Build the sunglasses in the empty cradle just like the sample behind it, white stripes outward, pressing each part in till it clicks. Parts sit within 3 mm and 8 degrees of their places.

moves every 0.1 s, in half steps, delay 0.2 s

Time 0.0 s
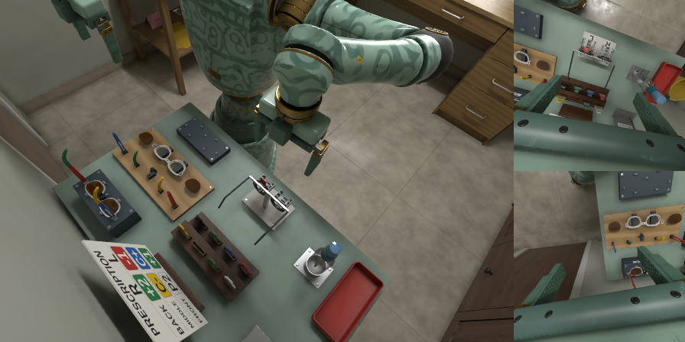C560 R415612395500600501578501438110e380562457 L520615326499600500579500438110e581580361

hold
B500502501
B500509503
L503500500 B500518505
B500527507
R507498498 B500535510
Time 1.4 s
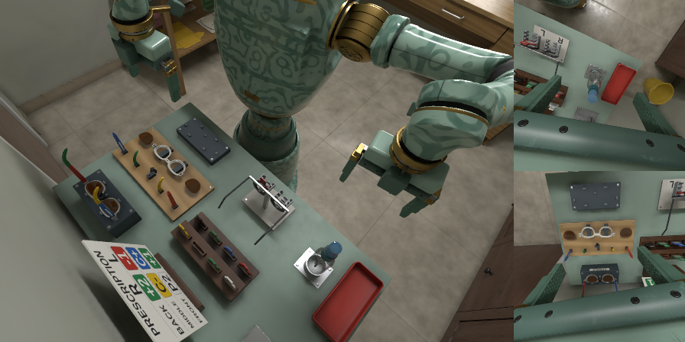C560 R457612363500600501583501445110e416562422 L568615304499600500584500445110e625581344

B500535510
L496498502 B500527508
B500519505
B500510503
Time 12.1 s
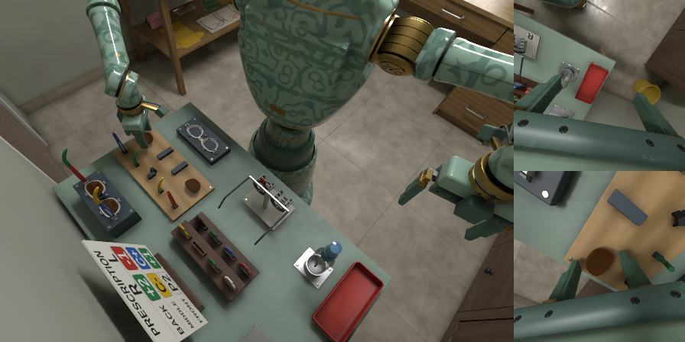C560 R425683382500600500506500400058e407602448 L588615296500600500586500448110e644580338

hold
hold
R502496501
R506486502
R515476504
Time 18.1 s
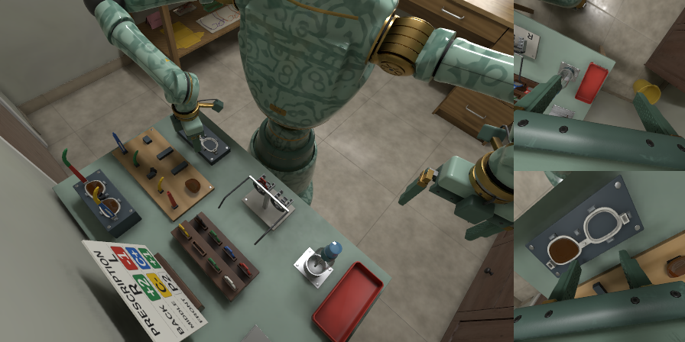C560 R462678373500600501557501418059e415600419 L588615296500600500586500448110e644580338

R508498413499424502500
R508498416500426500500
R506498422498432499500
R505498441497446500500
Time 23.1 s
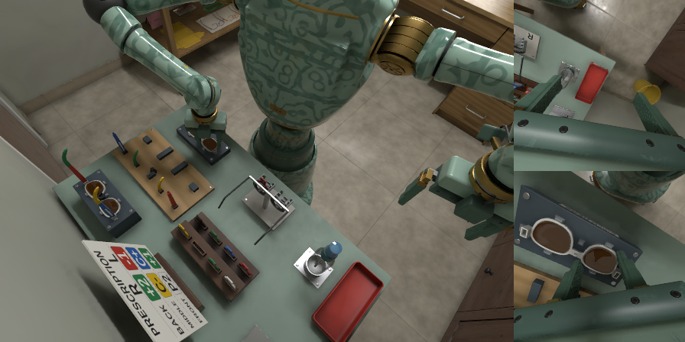C560 R473683380500600501600500496051e418598414 L588615296500600500586500448110e644580338

R499496502
R502488501
R502488501
R500492500
hold
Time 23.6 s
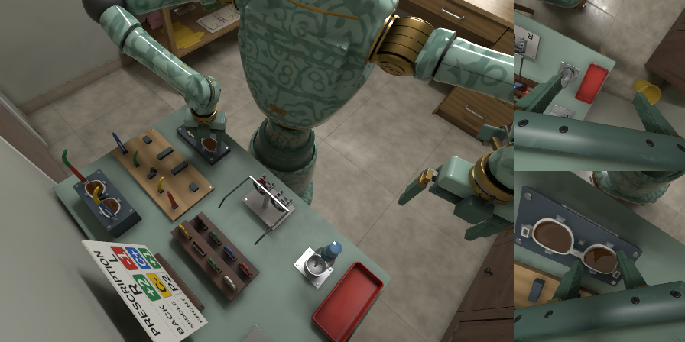C560 R473681380500600501600500496051e418597414 L588615296500600500586500448110e644580338

hold
R502500501500500500463
hold
hold
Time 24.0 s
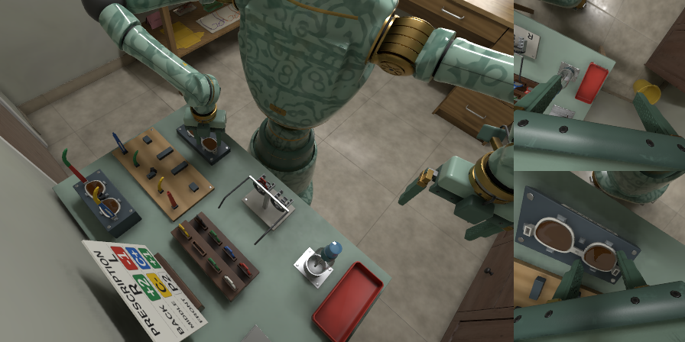C560 R473681380500600501600500496051e418597414 L588615296500600500586500448110e644580338

hold
R499500502
R499504502
R500512500
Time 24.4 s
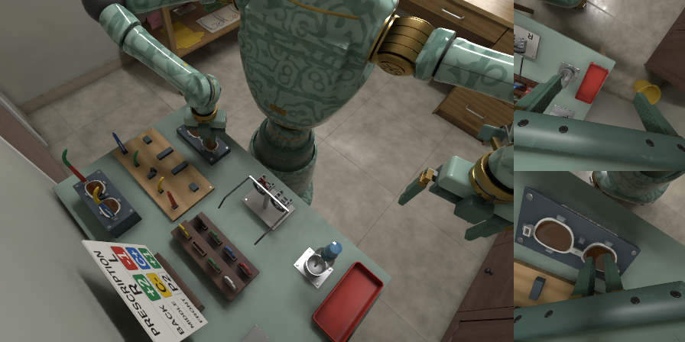C560 R473681380500600501600500496014e418597414 L588615296500600500586500448110e644580338

R499520502
R498524503
R498526503
hold
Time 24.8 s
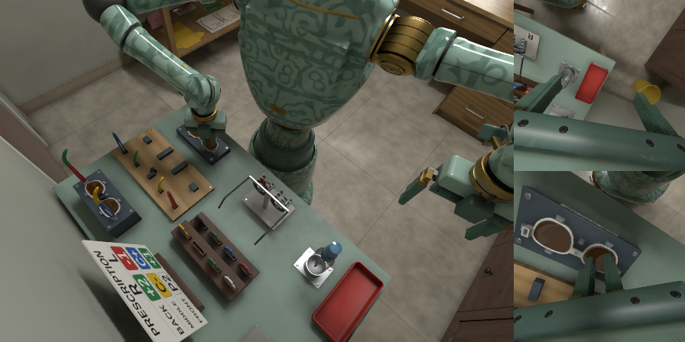C560 R473682380500600500600500496014e418597414 L588615296499600499586500448110e644580338

hold
R499506502
R492488501500502500512
R465468496500510500500
R435454493500520500500
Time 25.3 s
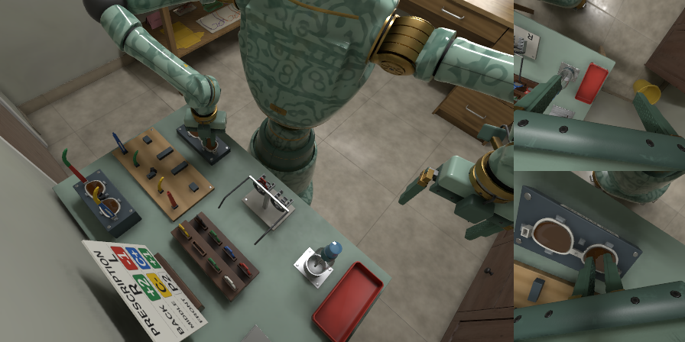C560 R473682380500600501600500496014e418597414 L588615296500600500586500448110e644581338

R413458489500528500500
R404464487500532500500
R402468486500532500500
R402468486500532503500
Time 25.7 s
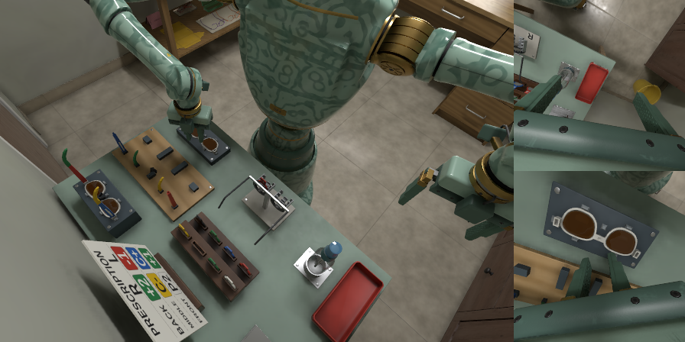C560 R458674378500600501598500480026e412591428 L588615296499600500586500448110e644580338

R401470488500532503500
R401470488500532500500
R401470488500532500500
R402468486500532503500
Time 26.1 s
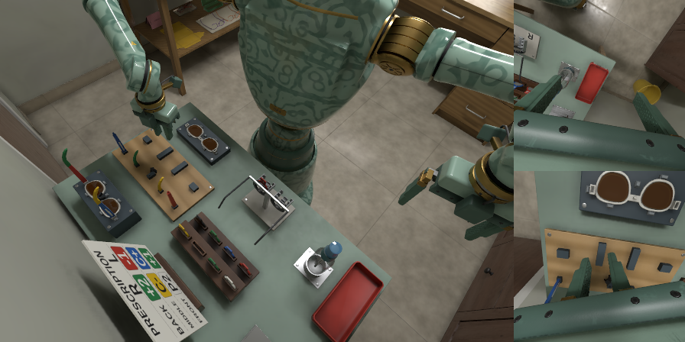C560 R437667375500600501590500457026e409588438 L588615296499600500586500448110e644580338

R407470487500532503500
R413474489499530502500
R435488493500522500500
R458500496502512501500
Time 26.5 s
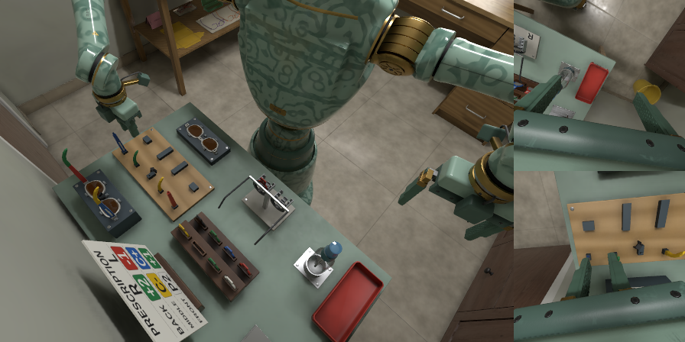C560 R417661372501600501577500437026e409587441 L588615296500600500586500448110e644580338

R482504497500506503500
R496500499
hold
hold
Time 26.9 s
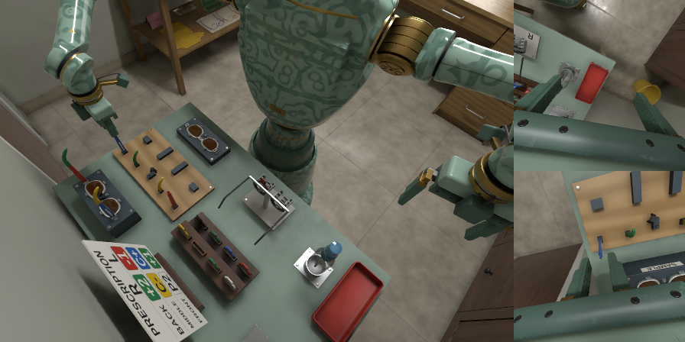C560 R409660371500600501572501430026e409587440 L588615296500600500586500448110e644580338

R502512501
R502526501
R503540500
R504546501498500499500
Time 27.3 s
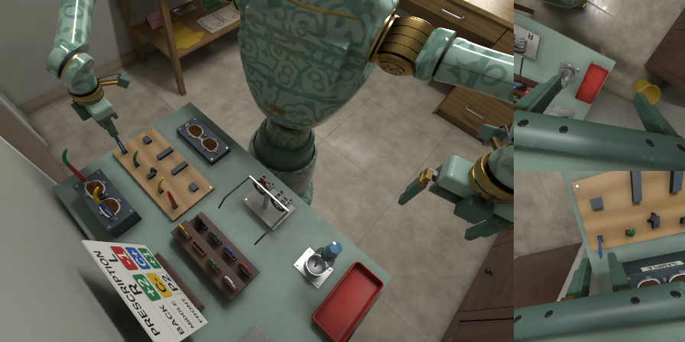C560 R409662371500600501572501430026e409588440 L588615296500600500586500448110e644580338

R502538501
R500526503
R502514501
hold
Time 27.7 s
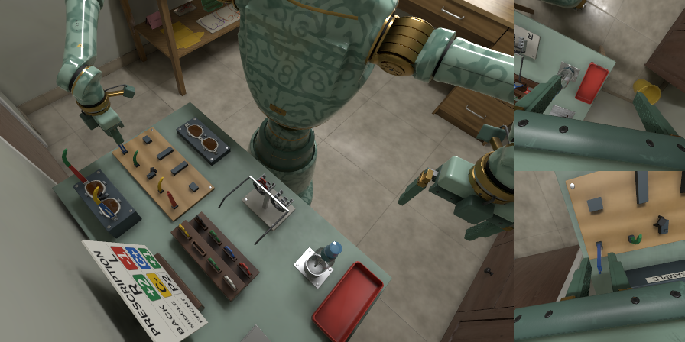C560 R410670371500600500572500430026e408592439 L588615296500600500586500448110e644580338

hold
R500498500500500500474
hold
hold
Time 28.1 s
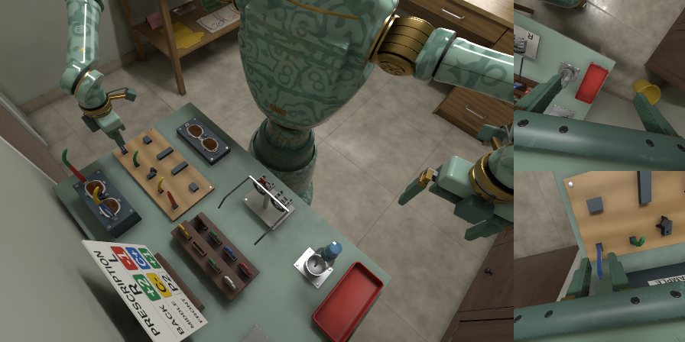C560 R410672371500600500572500430024e409593439 L588615296500600500586500448110e644580338

hold
R500498500
R500486500
R504474501
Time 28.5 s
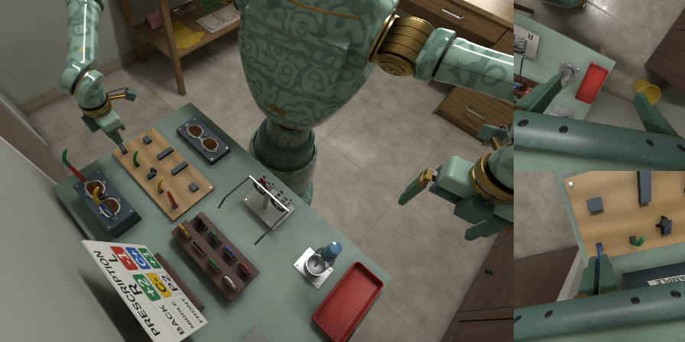C560 R410671371500600500572500430004e409593439 L588615296500600500586500448110e644580338

R526472502
R553478503
R579486502
R599494502
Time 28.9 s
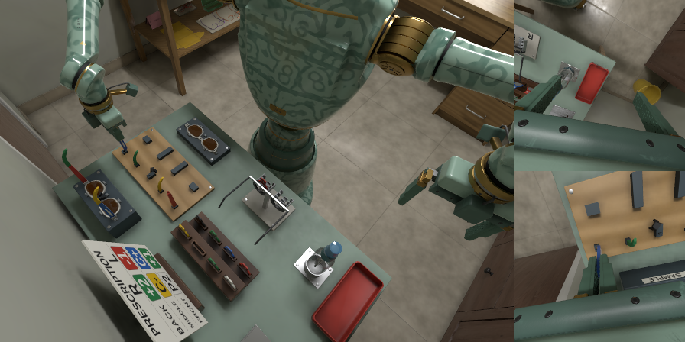C560 R415666371500600500572500430004e409590440 L588615296500600500586500448110e644580338

R608498504
R608498504
R608498504
R608498504
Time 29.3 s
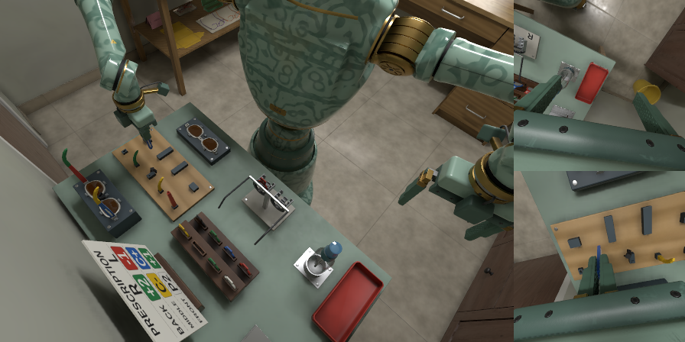C560 R437666372499600500572501430004e410589435 L588615296500600500586500448110e644580338

R608498504
R608498504
R608498504501498498500
R600496503
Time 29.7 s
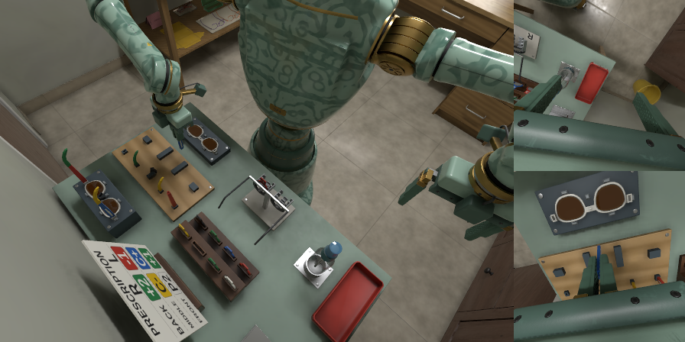C560 R460665373499600500571501430004e414590423 L588615296500600500586500448110e644580338

R580498503
R556498502500500497500
R528498503
hold
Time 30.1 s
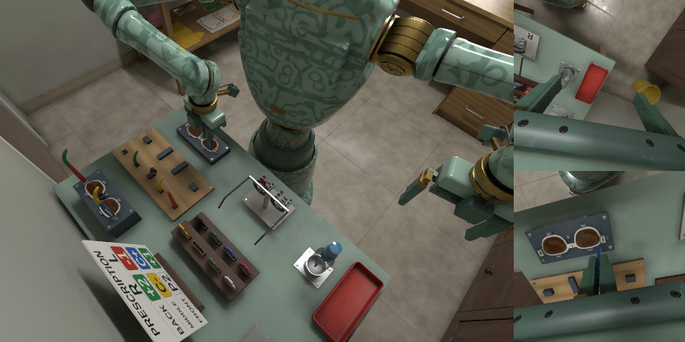C560 R476665373499600501572501431004e419590413 L588615296500600500586500448110e644580338

R500500500
hold
hold
R502500501
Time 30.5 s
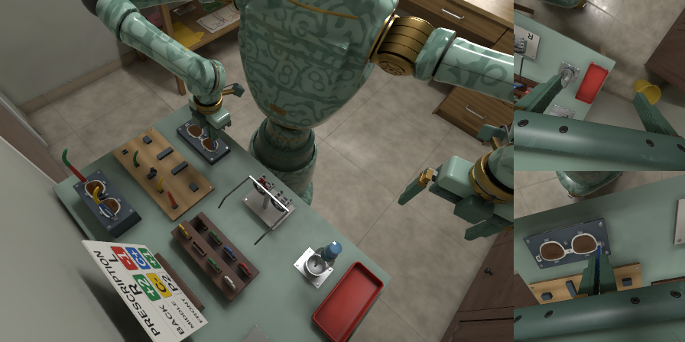C560 R478665373500600501572500431004e420591411 L588615296500600500586500448110e644580338

R500502503499502502500
R500508503
R500512500
R500512500
R499512502
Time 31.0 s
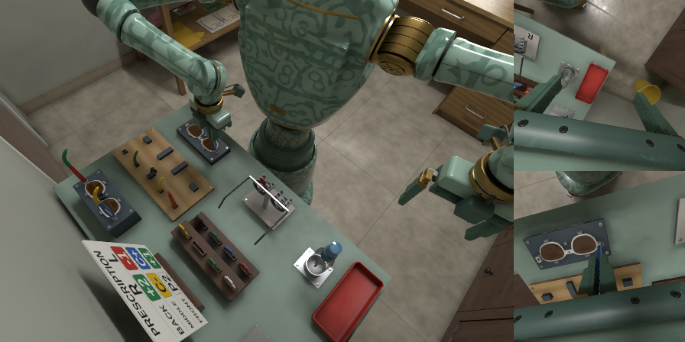C560 R478666373499600500571500430004e420592411 L588615296500600500586500448110e644580338

R499516502
R498524503
hold
R496524502
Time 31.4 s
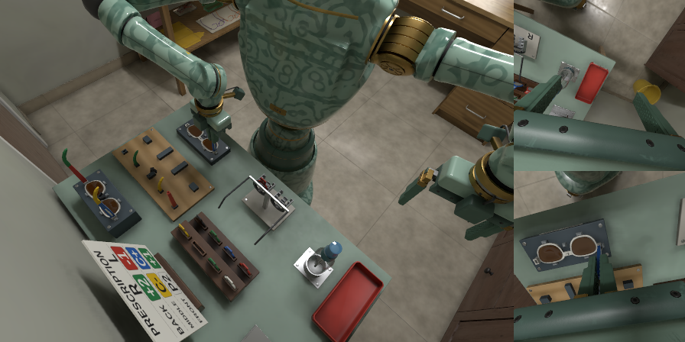C560 R478668373499600500571500430004e420593410 L588614296499600499586500448110e644580338

hold
hold
R499512502
R500504500500500500500
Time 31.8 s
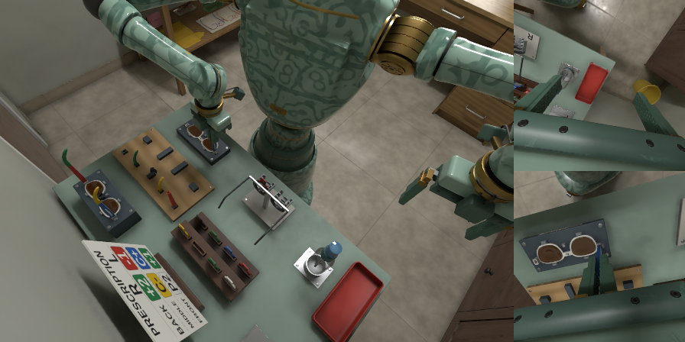C560 R478668373500600500571500430004e420593411 L588615296499600500586500448110e644580338

R500500500
R500500500500500500522
hold
hold
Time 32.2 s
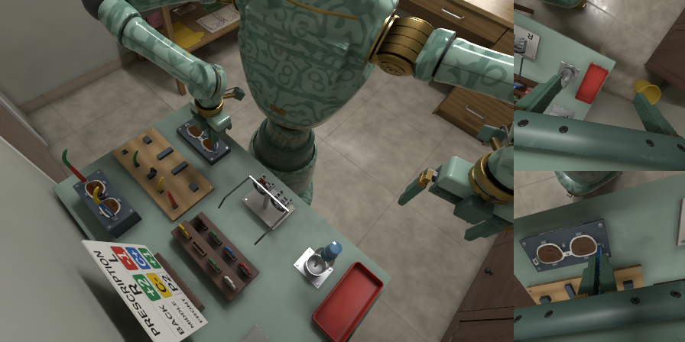C560 R478668373500600500571500430005e420593410 L588615296500600500586500448110e644581338

hold
R498498499
R488496489
R475494473
R464490448
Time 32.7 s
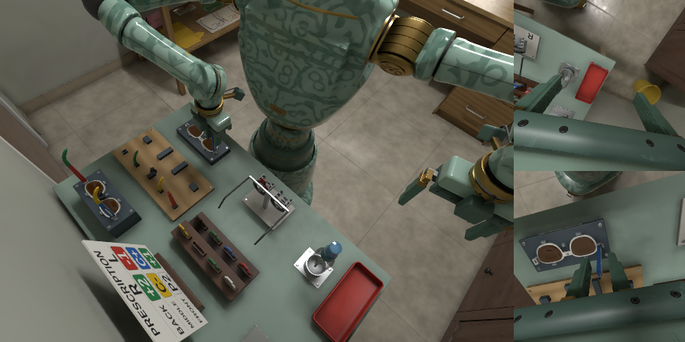C560 R478668373500600500572500430026e420592411 L588615296500600500586500448110e644580338

R457486427
R457484415
R458484410
R458484410
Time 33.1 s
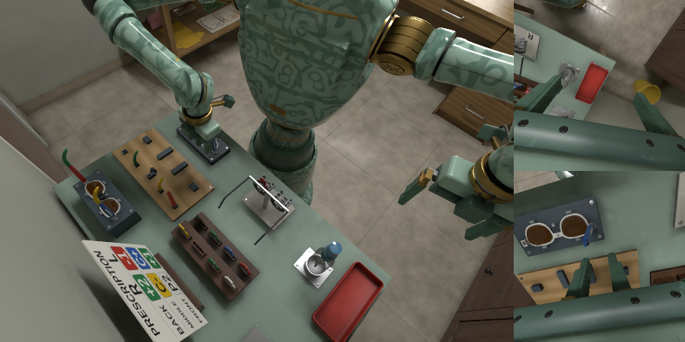C560 R470666360500600501571500430026e422591408 L588615296500600500586500448110e644580338

R458484410
R458484410
R460484414
R468488433
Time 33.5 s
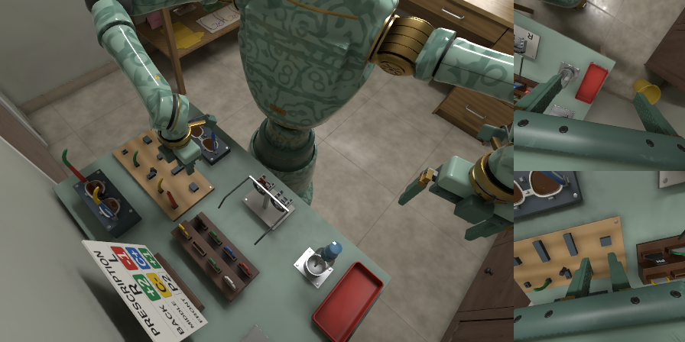C560 R461662341500600501571500430026e428590400 L588615296500600499586500448110e644580338

R478492456
R489496479
R498498493500500500500
R500500500
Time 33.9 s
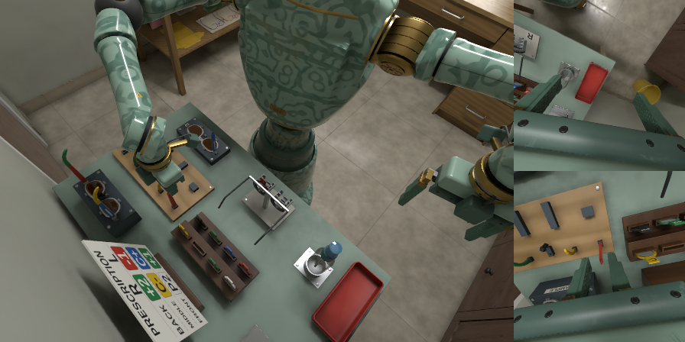C560 R455660328500600501571500430026e434590395 L588615296500600500586500448110e644580338

hold
hold
hold
R499512502
R499526502
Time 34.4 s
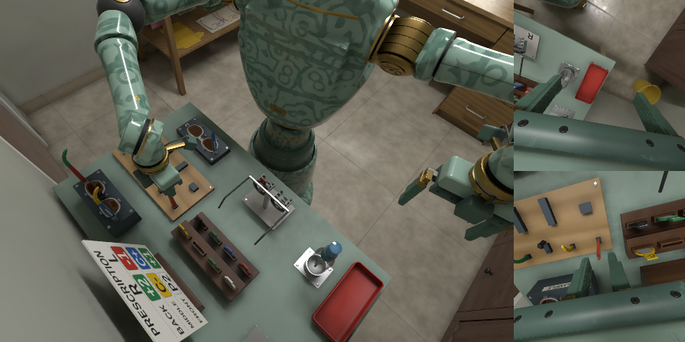C560 R455660328500600501572500430026e434590395 L588615296500600500586500448110e644580338

R499540502
R499544502
R499538502
R500528500
